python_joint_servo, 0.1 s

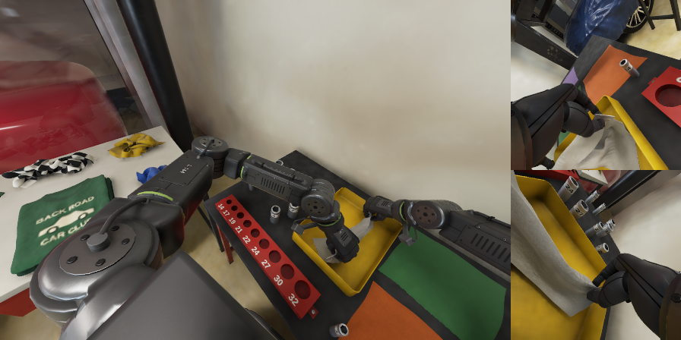R joints 86 32 -110 79 102 -28 -39, 607 -82 103, 25 -6 -97, 26 96 0, 0, tips 11 30 104, 14 42 105, 6 38 53, -9 36 47, -19 35 42. L joints 74 34 -92 114 82 -48 -30, 398 -25 132, 17 -5 -98, 26 97 0, 0, tips 12 -32 103, 15 -45 104, 6 -38 52, -8 -36 47, -18 -35 43. Torso joints 706. Base. Head 36 44. Camera 121 49 630, 58 43 -69, 59 -81 0
right.servo_j([1.510, 0.554, -1.927, 1.386, 1.772, -0.497, -0.684])
right.gripper.move(0.000)
right.move_thumb(0.011, 0.030, 0.104)
right.move_index(0.014, 0.042, 0.105)
right.move_middle(0.006, 0.038, 0.053)
right.move_ring(-0.009, 0.036, 0.047)
right.move_little(-0.019, 0.035, 0.042)
left.servo_j([1.294, 0.588, -1.612, 1.993, 1.426, -0.832, -0.530])
left.gripper.move(0.000)
left.move_thumb(0.012, -0.032, 0.103)
left.move_index(0.015, -0.045, 0.104)
left.move_middle(0.006, -0.038, 0.052)
left.move_ring(-0.008, -0.036, 0.047)
left.move_little(-0.018, -0.035, 0.043)
torso.move(0.706)
base.move(0.000, 0.000, 0.000)
head.move(0.631, 0.762)

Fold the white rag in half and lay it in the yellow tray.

right.servo_j([1.451, 0.517, -1.887, 1.288, 1.815, -0.508, -0.776])
right.move_thumb(0.014, 0.045, 0.099)
right.move_index(0.016, 0.029, 0.099)
right.move_little(-0.018, 0.035, 0.042)
left.servo_j([1.279, 0.535, -1.608, 1.906, 1.462, -0.826, -0.589])
left.move_thumb(0.014, -0.043, 0.099)
left.move_index(0.016, -0.033, 0.099)
